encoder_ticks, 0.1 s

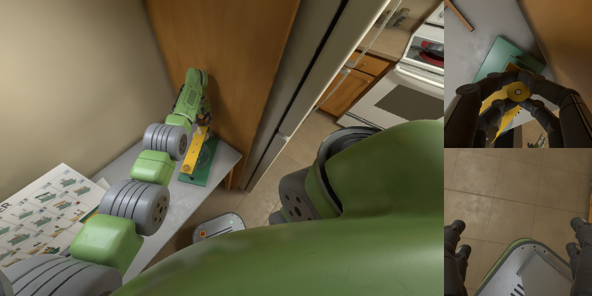R joints 0 -14 -12 19 133 26 83, -172 -261 566, -40 -25 -88, -64 76 8, 126, tips 18 -74 147, 18 74 147, -18 74 147, -18 -74 147. L joints -29 56 18 18 143 113 -99, 619 -107 1037, 0 0 -100, -3 -100 0, 1, tips 20 8 146, 18 -9 146, -18 -7 145, -18 8 146. Torso joints 831. Base. Head -20 60. Camera 95 -25 1660, 47 -17 -87, -34 -94 0
2048,1894,1906,2267,3565,2348,2990,126,18,-74,147,18,74,147,-18,74,147,-18,-74,147,1713,2689,2251,2258,3671,3337,918,1,20,8,146,18,-9,146,-18,-7,145,-18,8,146,831,0,0,2048,1821,2731

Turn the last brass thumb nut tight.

2048,1894,1907,2266,3565,2347,2990,126,18,-74,147,18,74,147,-18,74,147,-18,-74,147,1711,2676,2245,2294,3658,3358,1090,3,20,10,146,18,-10,146,-18,-8,145,-18,9,146,831,0,0,2048,1821,2731
